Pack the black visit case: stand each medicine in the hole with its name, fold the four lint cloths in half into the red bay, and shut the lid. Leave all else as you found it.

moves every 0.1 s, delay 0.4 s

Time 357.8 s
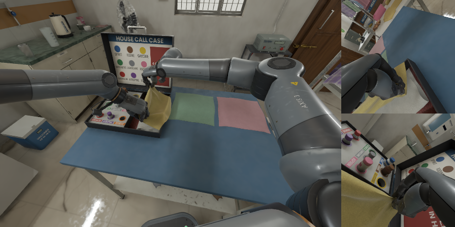C546 R472598401493596526409483538000t517540622i524555625m506552623r486543556e565543321 L465608349504597524401500513000t516460624i524452624m506450626r486457556e393527278 E489546

R497503501 L498501500
hold
hold
hold
hold
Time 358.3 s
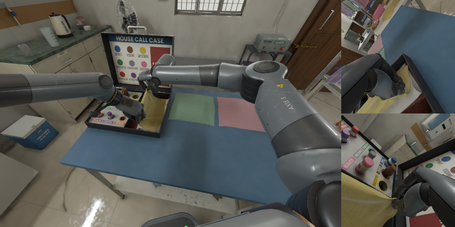C546 R466604402493596528410482539000t517540622i524555625m506552623r486543556e559546322 L461611350504597524401501514000t516460624i524452624m506450626r486457556e391529277 E489546

hold
R498501500 L499501500
R495503500 L498502500
R492504500 L496503500
R491505501501501501500 L496503501
R490505501 L496503501
R491505501 L496503500
R491505500501500501500 L496503500
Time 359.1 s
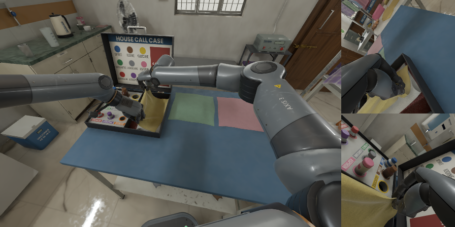C546 R465604402493596528410482539000t517540622i524555625m506552623r486543556e558547323 L460612350504597524401501514000t516460624i524452624m506450626r486457556e391530277 E489546

R491505500501501501500 L496503501
R493504500 L497502501
R495502501 L498501500
hold
hold
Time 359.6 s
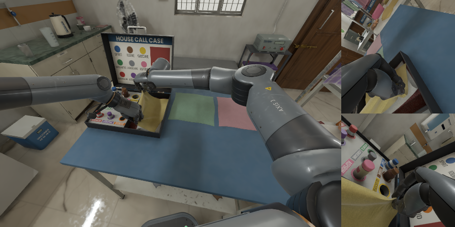C546 R460607402492595529411480540000t517540622i524555625m506552623r486543556e553549323 L458614350504597524401501514000t516460624i524452624m506450626r486457556e390531277 E489546

hold
hold
R498500500 L500500499
R496501500 L499500498
R493501500 L498500497
R493501500 L498500496
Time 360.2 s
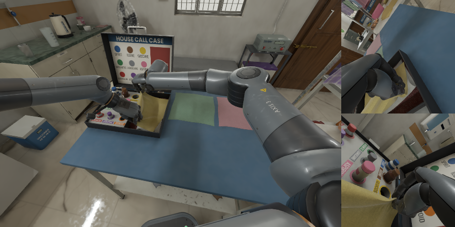C546 R457608403492595529411480541000t517540622i524555625m506552623r486543556e551550323 L457614350504597524401501514000t516460624i524452624m506450626r486457556e390532277 E489546

R493501500 L498500496
R493501500 L498499497
R495501501 L498499497
R496500501
R498500500 L500500499
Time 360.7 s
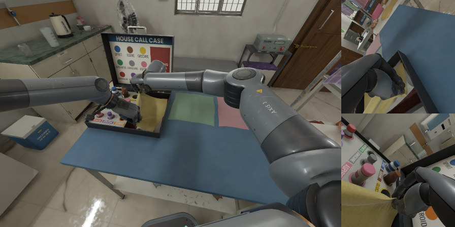C546 R455609403492595529411480541000t517540622i524555625m506552623r486543556e549551323 L456614349504597524401501514000t516460624i524452624m506450626r486457556e389532276 E489546

hold
hold
hold
hold
R500500501
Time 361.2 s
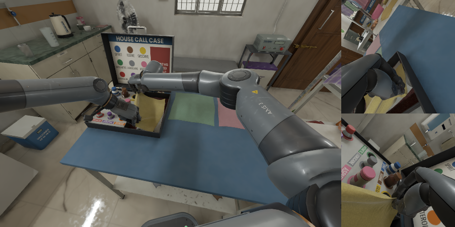C546 R452609403492595529411480541000t517540622i524555625m506552623r486543556e546552323 L456614348504597524401501514000t516460624i524452624m506450626r486457556e389531275 E489546

hold
hold
R505501499 L499500500500500502500
R509501499500500501500 L498501500501500504500
R513502498 L498502500501500506500
R515503497501500502500e517497500 L497502500501500507500e506489502
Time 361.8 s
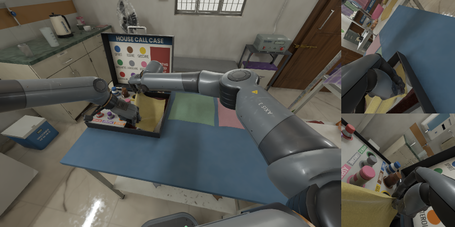C546 R452609403492595529411480541000t517540622i524555625m506552623r486543556e546552323 L456614348504597524401500514000t516460624i524452624m506450626r486457556e389531275 E489546

R515504497 L496501500502500508500
R515504498500500501500 L496502500502500508500
R515505497500500501500 L497502500501500508500
R515505497500500502500 L497502500501500508500
R515506498 L498502500502500508500
